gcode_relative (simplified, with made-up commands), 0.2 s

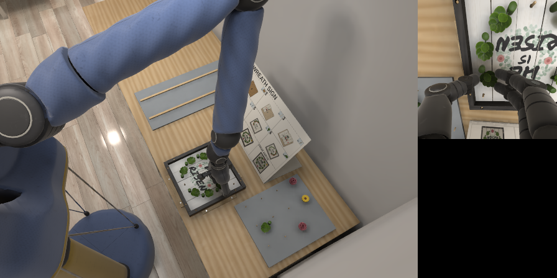R 95 -687 50, -5 -5 -100, 96 28 -6, 28, tips 0 -27 176, 15 24 178, -15 25 178. Base. Camera -342 -615 1187, 50 -3 -87, -9 -100 -2

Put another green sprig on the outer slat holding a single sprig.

G91 G1 X-0.2 Y-0.1 Z-1.4 A0.0 B0.0 C0.0 S13.7
